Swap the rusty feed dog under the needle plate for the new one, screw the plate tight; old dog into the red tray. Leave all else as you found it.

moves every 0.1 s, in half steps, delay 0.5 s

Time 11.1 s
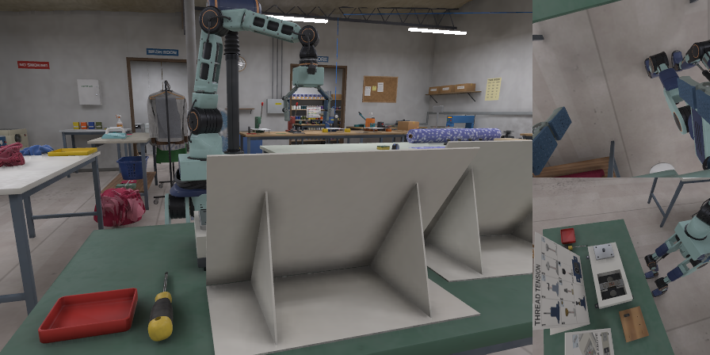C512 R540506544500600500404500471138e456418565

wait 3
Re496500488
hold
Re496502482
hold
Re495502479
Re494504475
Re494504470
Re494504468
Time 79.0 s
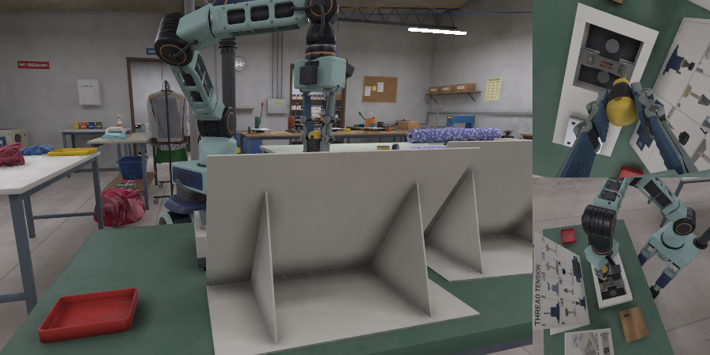C512 R532516430499600500581501441031e449457456

R501500501500614500500
R499500501500616500500e505462526
R500498500500620500500
R500500500500620500500e506460530
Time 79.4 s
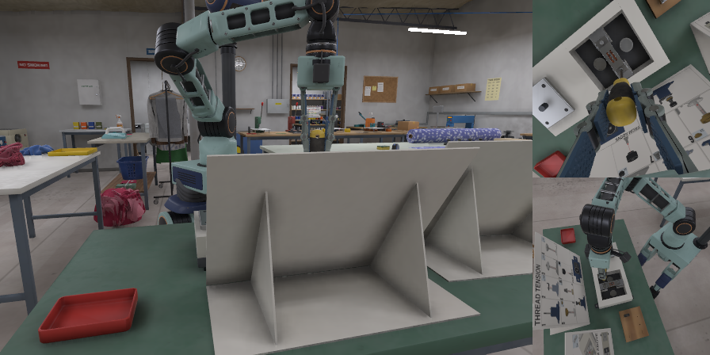C512 R532515430500600501599500488031e449462453

R500498500500618500500
R501498501500620500500e512460533
R501498501499622501500
R500500500499618501500e516464534
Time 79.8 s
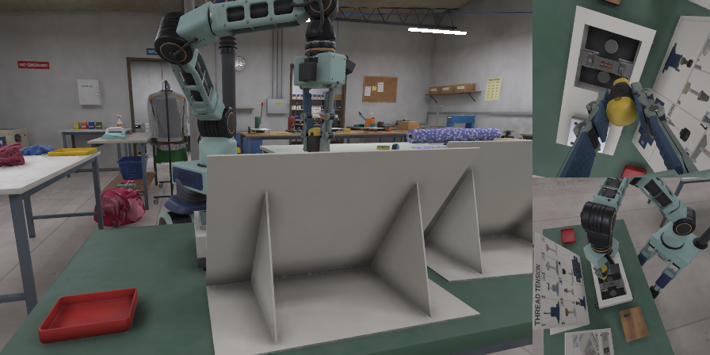C512 R532514430500600500563500422031e449454458

R500500500499620499500
R500500500499620499500e519470534
R501498501500618500500
R501500499500620500500e525474532
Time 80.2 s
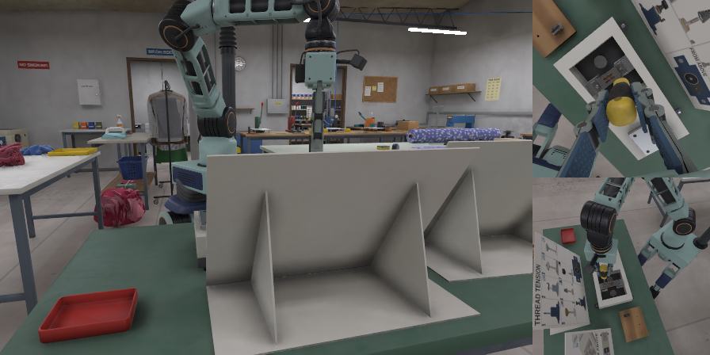C512 R532514430500600501478501402031e451445465

R500500497497618500500
R499500499499618501500e522478529
R500498500500620500500
R500500500499618499500e522484526
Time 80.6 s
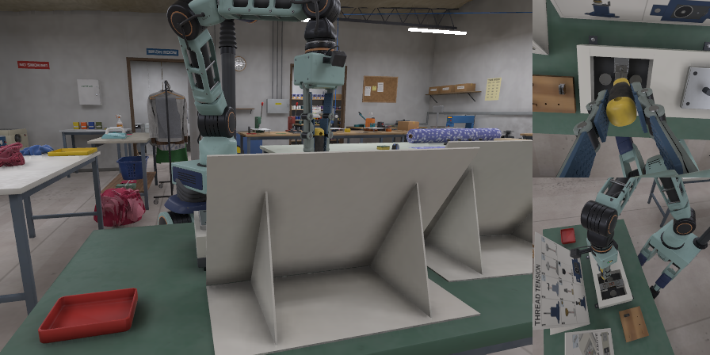C512 R532515430500600500410500456031e455438473

R500500500497618500500
R500500500499620501500
R500498500500618500500e518490519
R499498499499610499500
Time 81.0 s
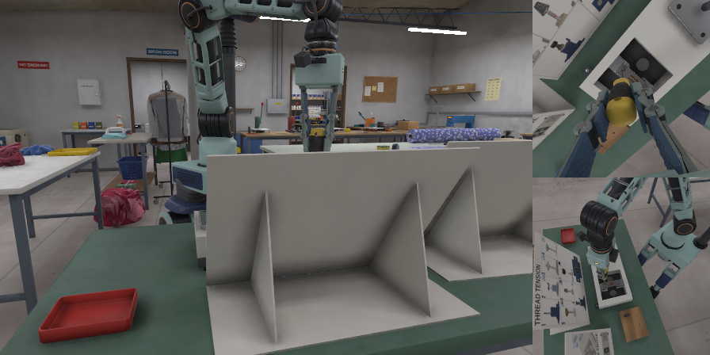C512 R532515430500600500415499553031e462431481

R497500500499568499500
R500500500500524500500
R500500500
hold
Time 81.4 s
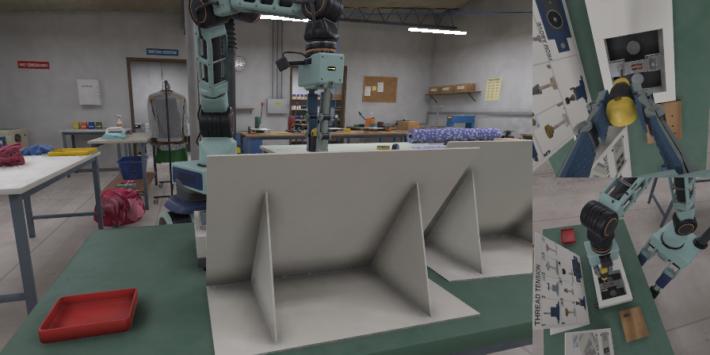C512 R532515430500600500477500597031e466429485

R500500500500500500500
R500508500
R499514501500492500500
R499510501500452500500
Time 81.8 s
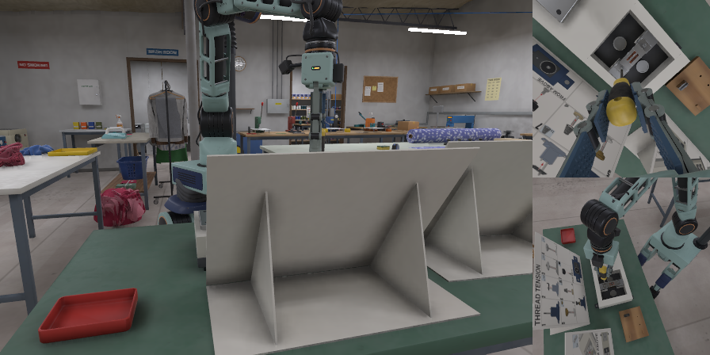C512 R532515430500600500529500596031e468428488

R501504501500406500500e482508481
R500504500501384501500
R500504500503378500500e477516473
R500504500503380500500
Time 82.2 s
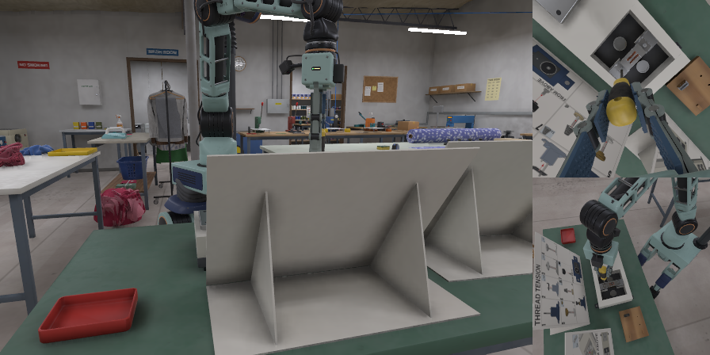C512 R532515430500600500529500596031e468428488

R499504501501380501500e474518470
R499504501501380501500
R497504500503378500500e471524467
R497504500503380500500
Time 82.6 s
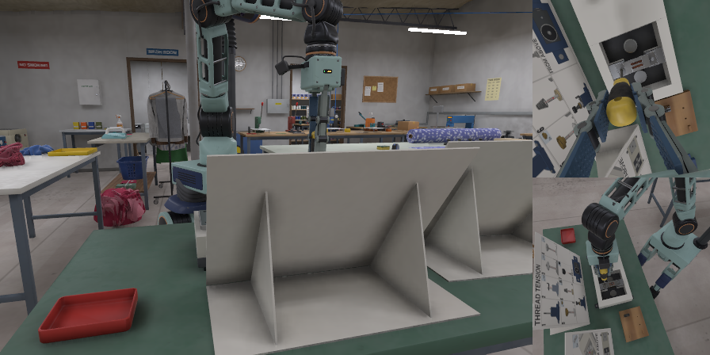C512 R532516430500600500472500596031e466429485

R497504500503380500500e474530464
R499504501501380501500
R499504501501380501500e474536461
R499504499503378500500
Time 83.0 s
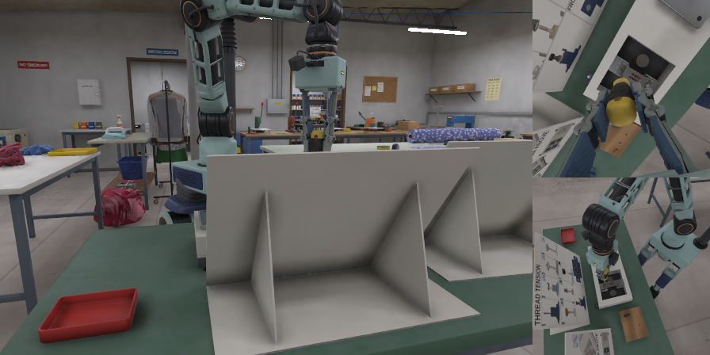C512 R532516430500600499404500529031e459434478

R497504497503378500500
R499504499503378500500e478542463
R497504500500380500500
R499504499501380499500e483546464
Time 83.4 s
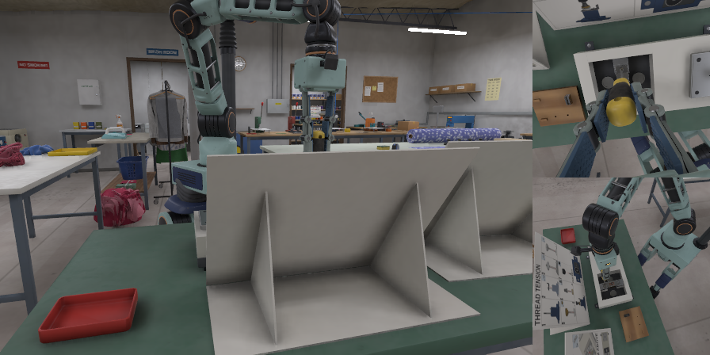C512 R532516430500600500412500453031e455438473

R499504499501378499500
R500504497503380500500e491548464
R500504497500380500500
R500504497501380499500e494546470
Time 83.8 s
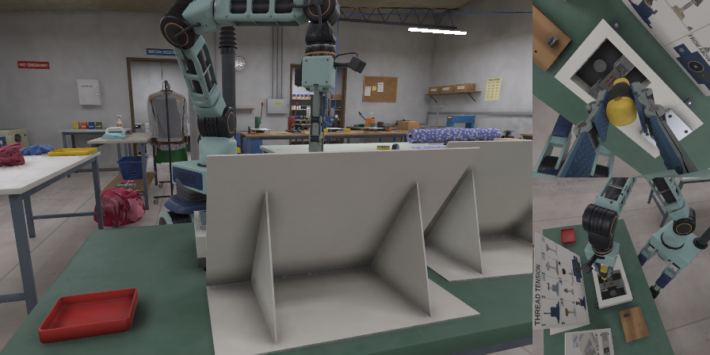C512 R532516430500600500483500402031e451446465

R500502497501386499500
R501494499500428500500
R500486500500482500500
R499486501499544499500e500486508
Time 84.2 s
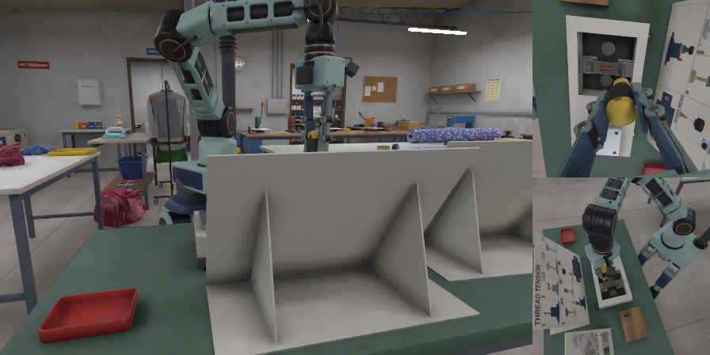C512 R532516430499600500573500432031e449457456

R499494501499594499500e498472518
R500500500500616500500
R501498501500618500500e505458528
R501498501500620500500
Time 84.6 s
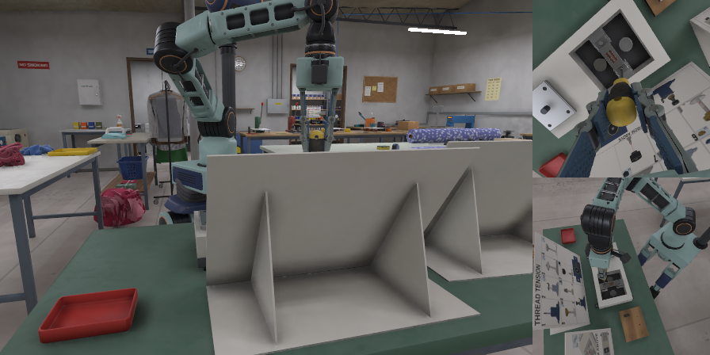C512 R532515430500600500599500489031e449461454

R499500501500620500500e506460530
R500500500499620499500
R500500500499622499500e512460533
R501498501500618500500
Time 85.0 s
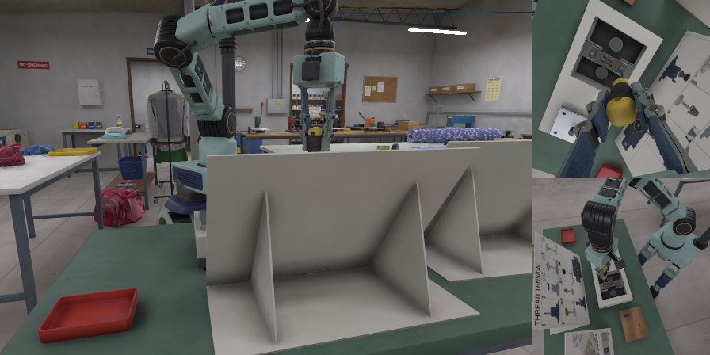C512 R531514430500600500578500438031e449456457

R501498501500618500500e519466534
R501498499500618500500
R500500500500620500500e522468534
R500500500497618500500
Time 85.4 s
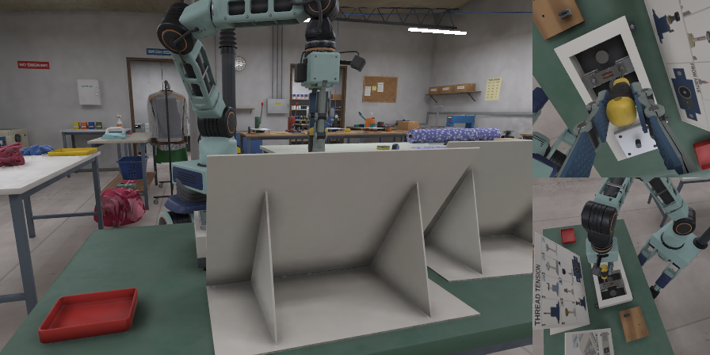C512 R532514430500600500500500400031e450447464

R500500500497620500500e523472533
R501498499499618499500
R500500497500620500500
R500500500500616500500e523482525
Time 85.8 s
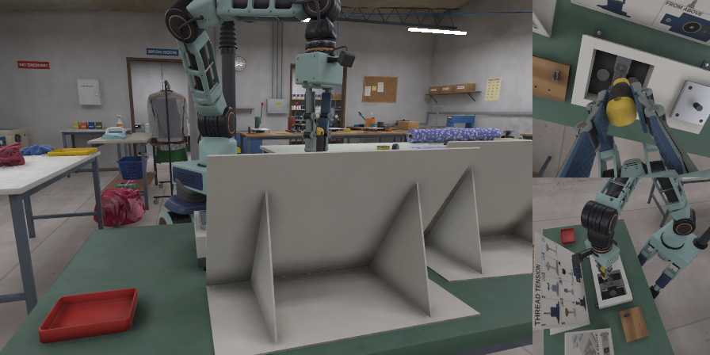C512 R532514430500600501415500447031e456438473

R500500500499620501500
R499500499497618500500e521486525
R500498497499618499500
R497500500499620499500
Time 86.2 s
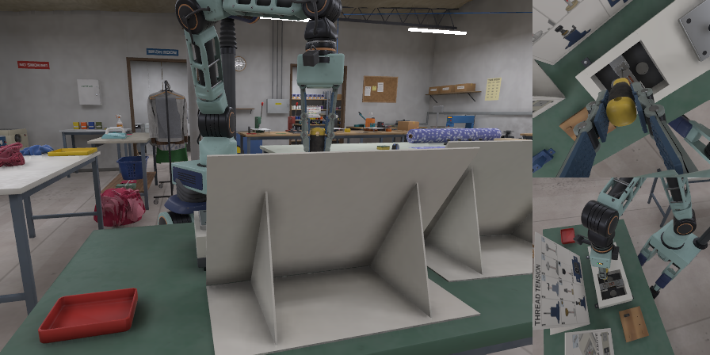C512 R532514430500600500403500523031e460433479

R500498500500610500500e517490517
R500498500500568500500
R499500499500526500500
hold
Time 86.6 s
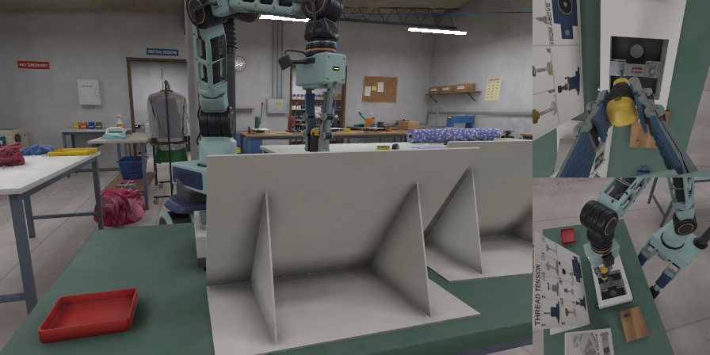C512 R532515430500600500466500594031e466429485

hold
R500508500
R500514500500492500500
R500512500500450500500
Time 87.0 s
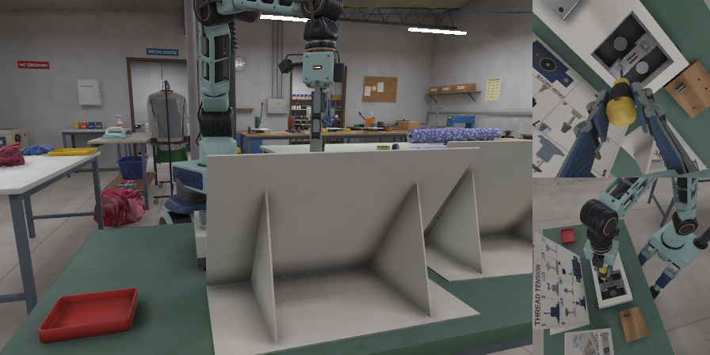C512 R532514430500600500528500596031e468428488

R501504501501406501500e485510481
R500504500501386501500
R500504500503380500500e477514475
R499504501501380499500
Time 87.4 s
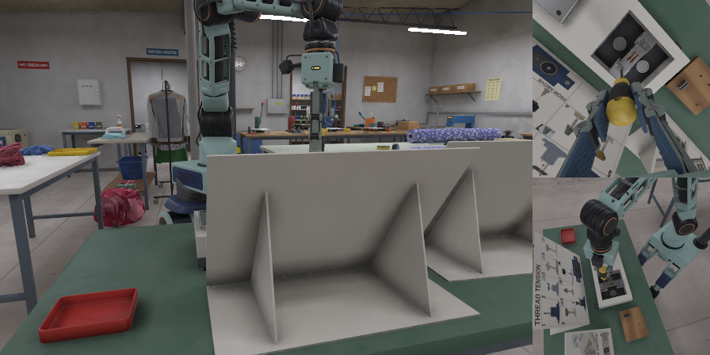C512 R532515430500600500530500596031e468428488

R499504501501378501500e472518471
R499504501501380501500
R499504499503380500500e473524465
R497504500503380500500
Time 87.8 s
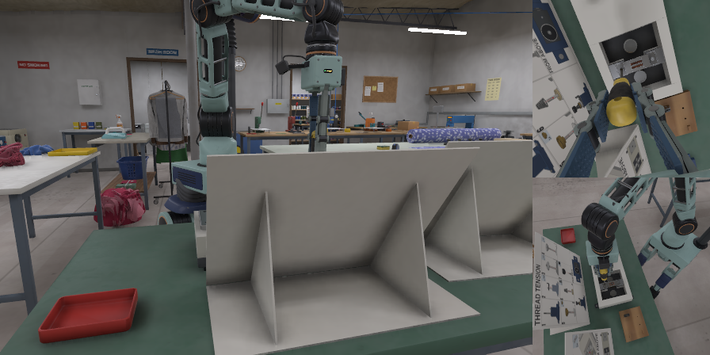C512 R532516430500600500472500596031e466429485

R499504501501378501500e473530463
R499504501501380501500
R497504500503380500500e474536461
R496504498503378500500
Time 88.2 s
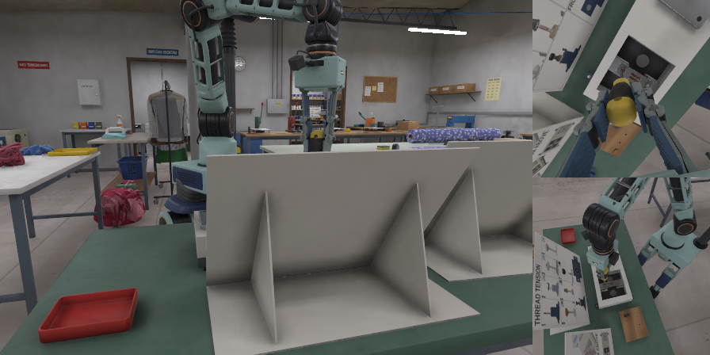C512 R532516430500600499408500538031e461432480

R499504499503380500500e478542460
R499504499501380501500
R499504499501380501500e484544463
R499504499503378500500
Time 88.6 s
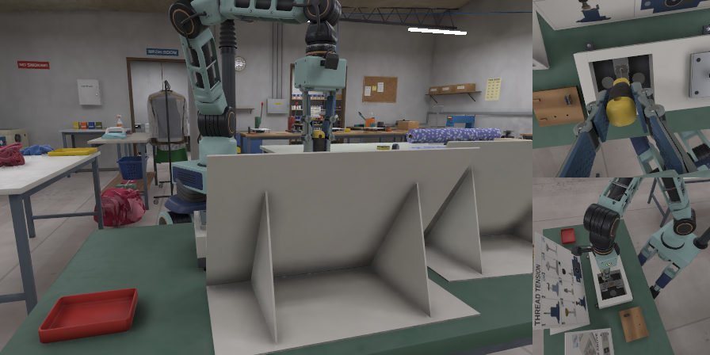C512 R532516431500600499412499453031e455438473

R497504497503380500500e487546466
R499504499501380499500
R499504499500380500500e492546469
R500504497500380500500
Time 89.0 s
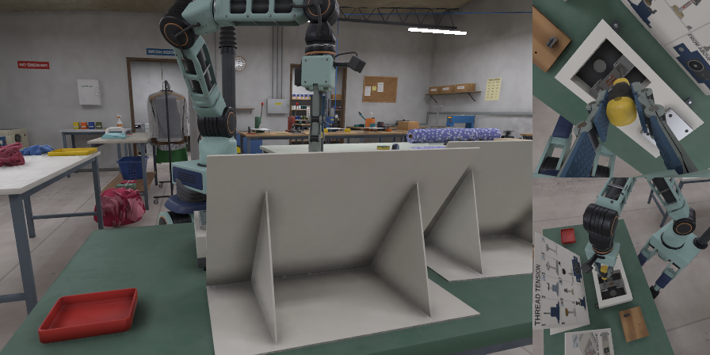C512 R532516430500600500482500402031e451446465

R500502497503388500500
R500494497501428499500e500524486
R500486500500480500500
R500486503500546500500
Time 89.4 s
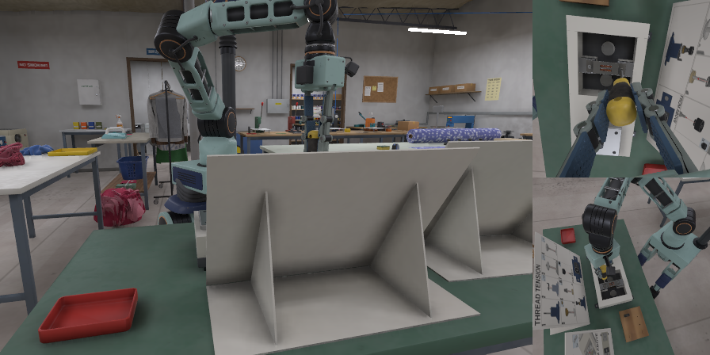C512 R531516430500600500566500425031e449455458

R500494503500594500500e500468520
R500498500499614499500
R500500500500618500500e504460527
R500500503500620500500
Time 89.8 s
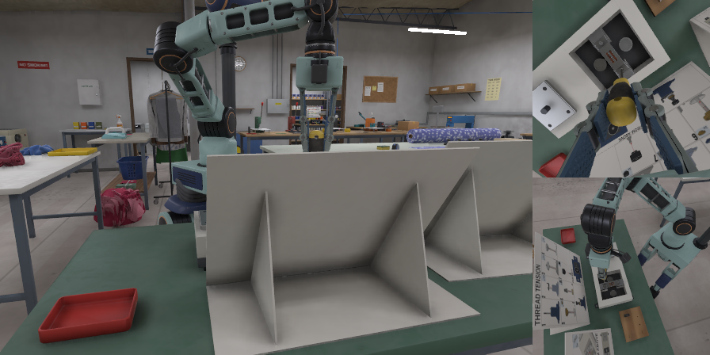C512 R531516430500600500599500489031e448462453

R500500500499620501500e509460530
R500498500499618501500
R501498501499616499500e512462533
R501500501499618499500
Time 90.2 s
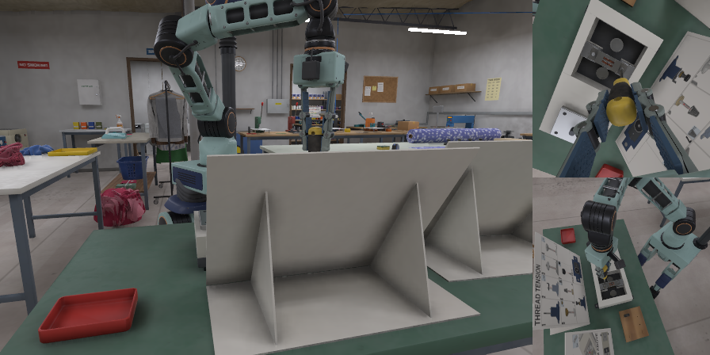C512 R531514430500600500578500438031e449456457

R500500500499620499500e516466534
R501498499500620500500
R500500500500618500500e520468533
R500500500499620499500
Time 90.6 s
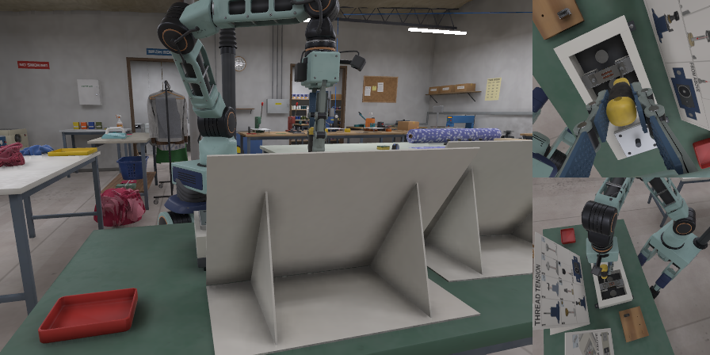C512 R532514430499600500489500401031e451445466

R500500500499618499500e523472533
R501498499500618500500
R501500499499620501500e525480529
R500500500497616500500
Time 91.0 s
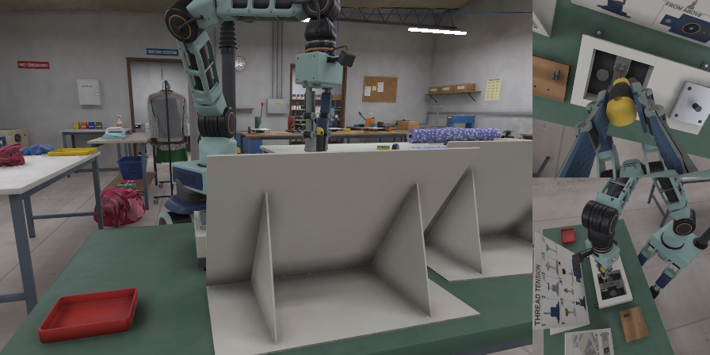C512 R532514430500600500422500437031e454439471

R499500499499618499500
R499498499499618499500e521488522
R499498499500618500500
R499500499500618500500
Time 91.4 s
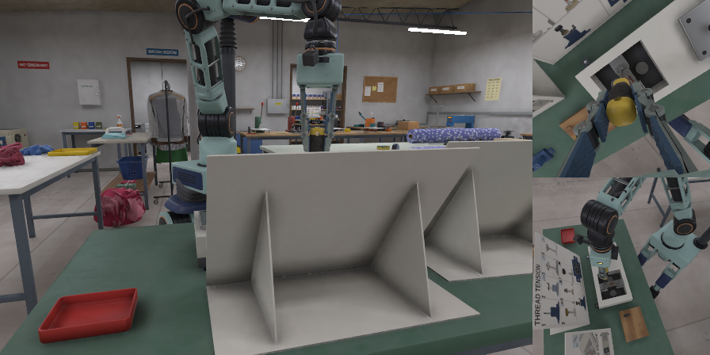C512 R532514430500600501403500522031e460433479

R500498500499610501500e518490516
R500500500499570501500
hold
hold
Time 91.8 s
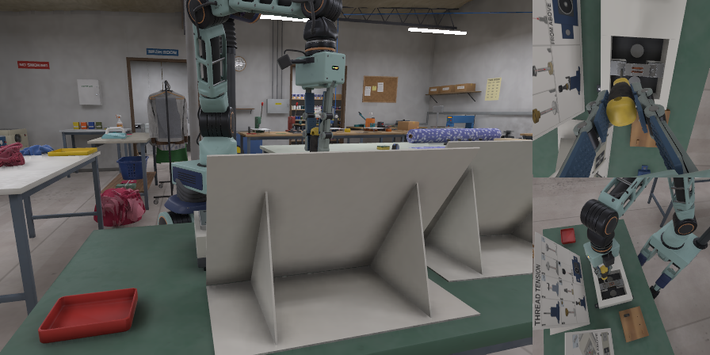C512 R532514430500600500456500590031e465430484

R500498500500500500500
hold
R500500500
R500508500
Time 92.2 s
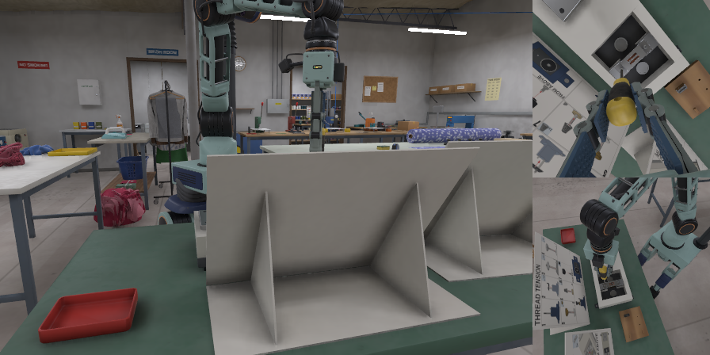C512 R532514430499600500529500596031e468428488

R501516501500492500500
R501512501501452499500
R500506500501410499500
R500504500500388500500e478512477
R501504501501384501500
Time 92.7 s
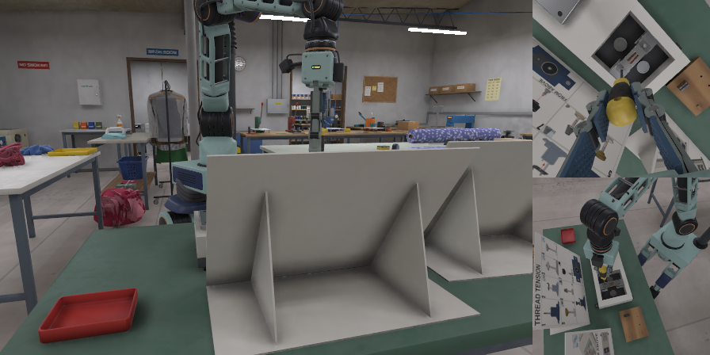C512 R532514430500600500529500596031e468428488

R500504500503382500500
R499504501503384500500e474518472
R499506501501382499500
R499506501503380500500
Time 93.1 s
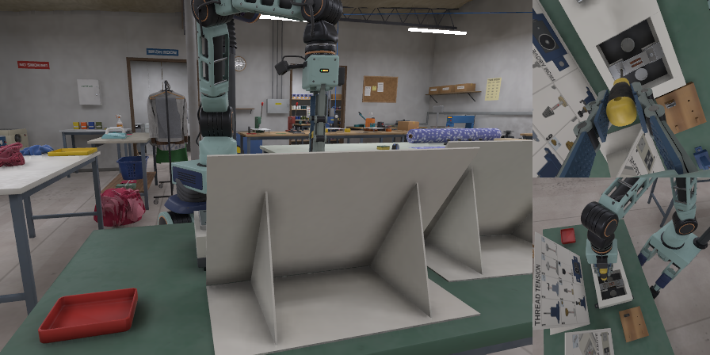C512 R532516430500600500485500599031e467428486

R500506500501382501500e474526464
R499506501501382501500
R496506498503382500500e471532464
R496506498503382500500
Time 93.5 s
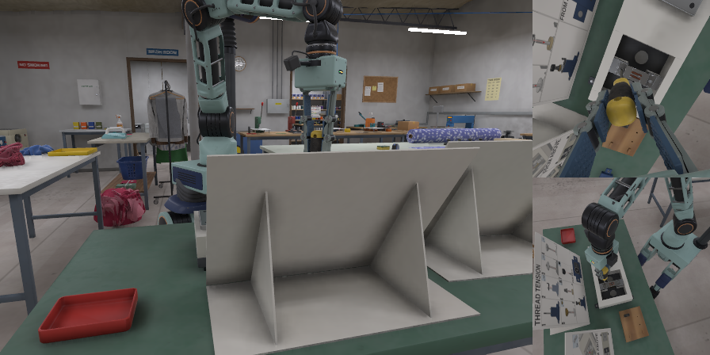C512 R532516430500600499409500542031e461432480

R499506499501382501500e476538460
R500506500501384501500
R499506499501382501500
R499506499503382500500e481544463
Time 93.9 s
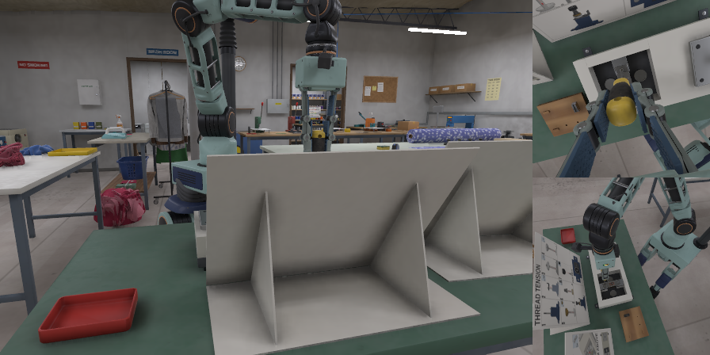C512 R532516430500600499409500458031e456437473

R499506499501380499500
R499506499501382499500e485546464
R499506499500384500500
R500506497501390501500e494542470
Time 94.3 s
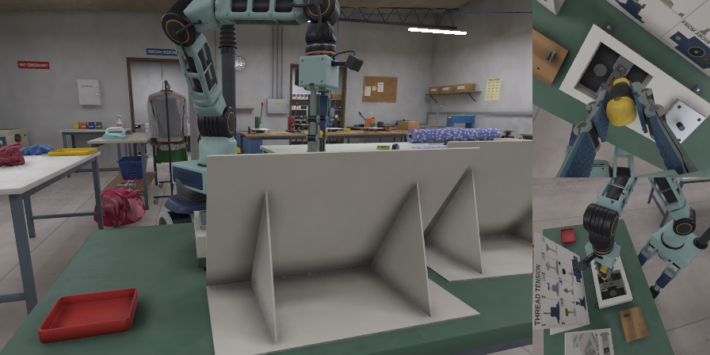C512 R532516430500600500463499407031e452443467

R500506497501432501500
hold
R500506500500496500500
hold
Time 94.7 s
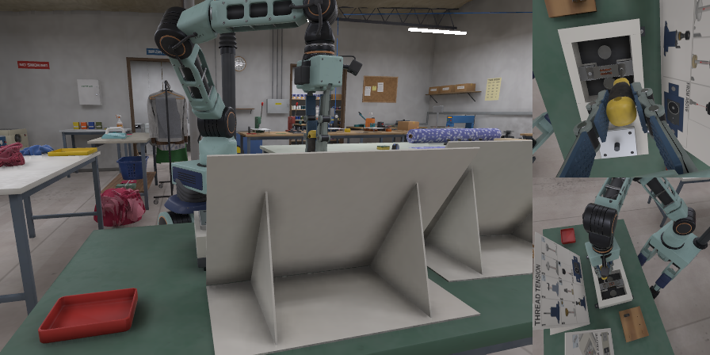C512 R531516430500600500558500418031e449453459

R500504500
R500494500
R500484500
R500476500
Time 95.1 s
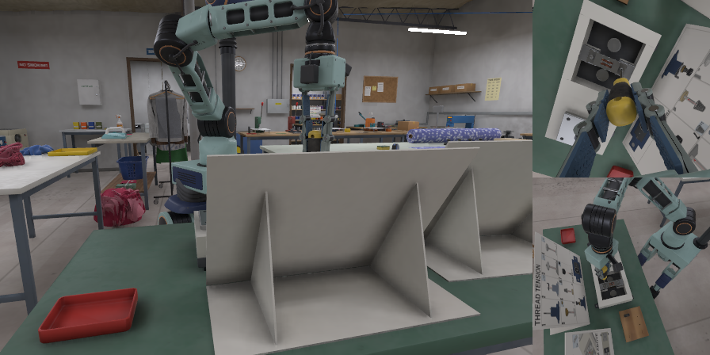C512 R531516430500600500579500439031e449457457

R496472498499504499500
R482468490499522496500
R461468479499544493500e461484520
R437474469500570489500e434484529
R422484461502588484500e418482542
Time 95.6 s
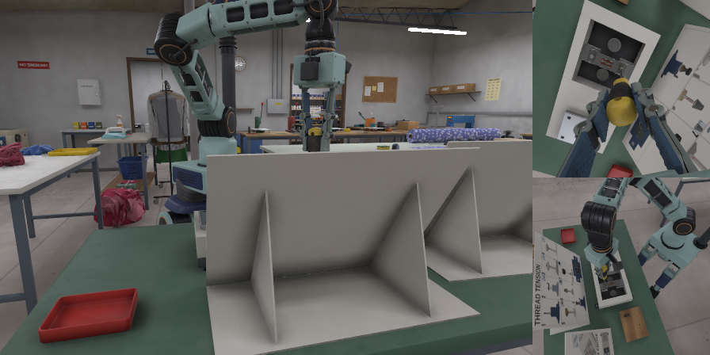C512 R531513430500600500579500439031e449456457

R416492458505596482500e418482547
R418496460508600482500e425482552
R419500458509602480500e432484553
R422502461513600479500e441486554
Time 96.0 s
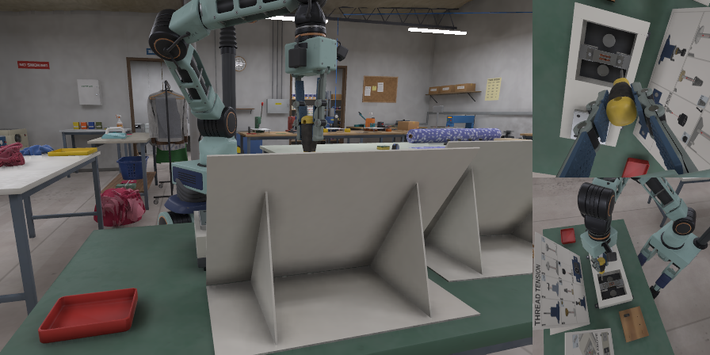C512 R523507426505600498556496417031e441452462

R423504466518600478500e446490551
R427508467519598479500e454492547
R429512469522598476500
R430514473525596477500
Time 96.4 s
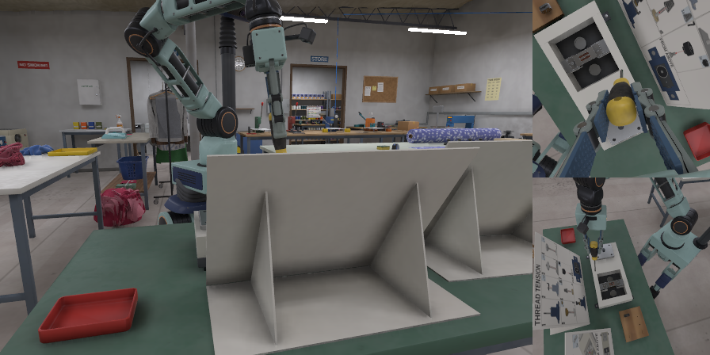C512 R506506417517598495485498401031e424448473

R428518474529596475500
R430522473530594474500e471502533
R431528474533592474500e471508528
R430532478537592473500e474508525
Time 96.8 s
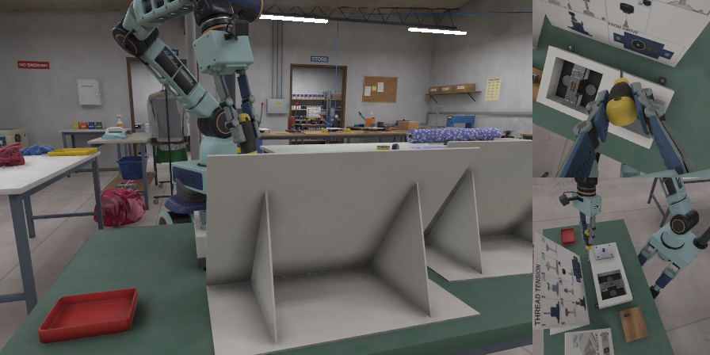C512 R490507409530595492423519439031e414446483

R430536481539592471500e475508523
R428540483542590471500
R430544484546586470500
R428550485547586469500
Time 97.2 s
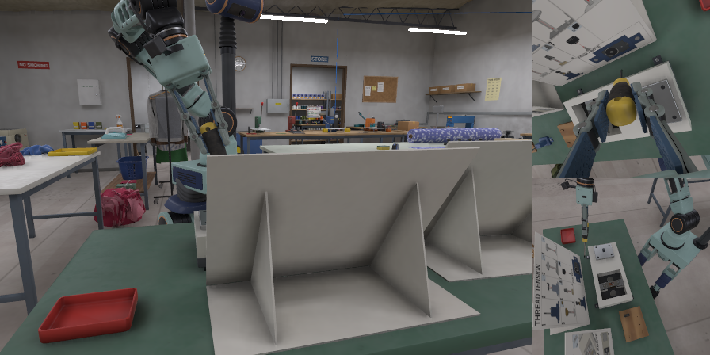C512 R474512404541591489410542510031e408446491

R425556488550586469500e470528503
R427558493550580469500
R434560494547570471500
R446560496542556477500
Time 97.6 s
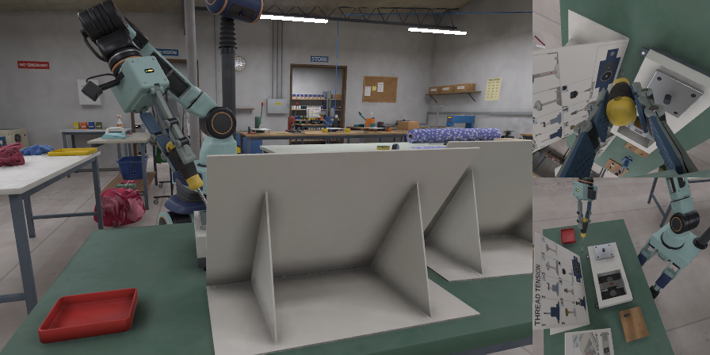C512 R461520400550585486442545568031e404448494

R468554498526534486500
R486546497511516495500
R497532500
R499522501
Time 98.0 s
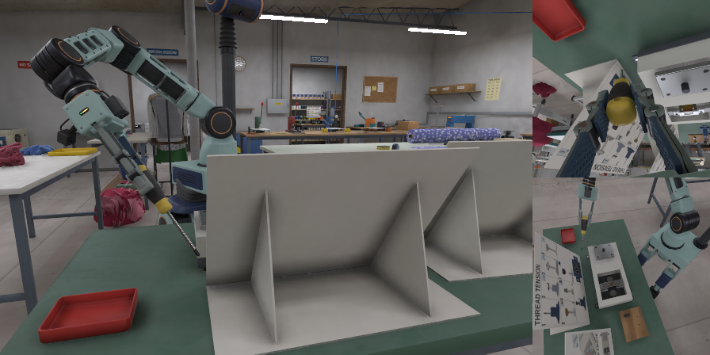C512 R443534397562576482511514598031e397455494

R491518503e489516503
R483522505e484520504
R471538511
R464550512
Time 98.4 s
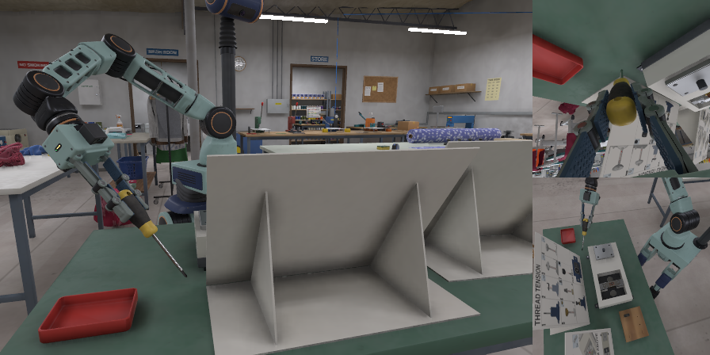C512 R439544397564574481528500596031e394460492

R464558512
R469560511
R474562508
R480560505
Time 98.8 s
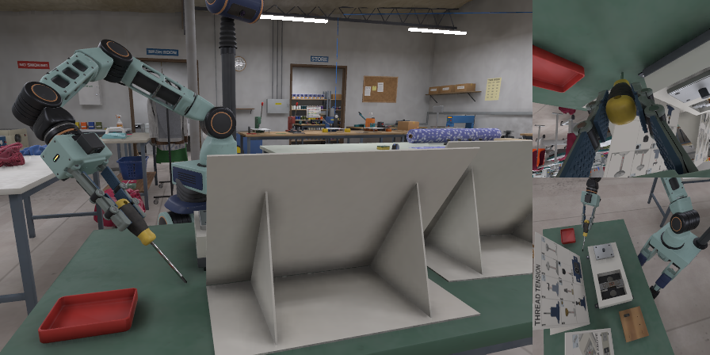C512 R435549398565574481528500596031e391464493

R486554505e489532494
R490546504
R491530503
R494518500
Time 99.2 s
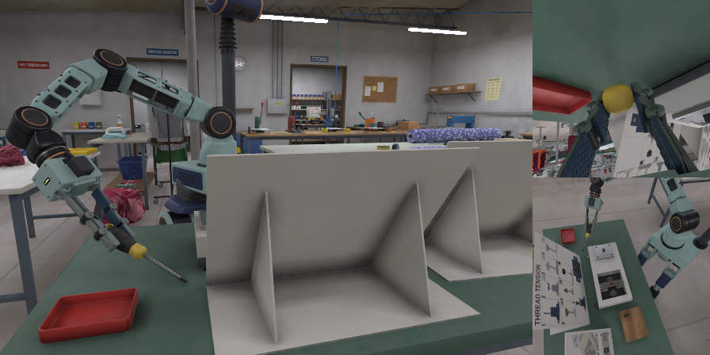C512 R429559400565573481528500596032e388469493

R497510500
hold
hold
R500502500
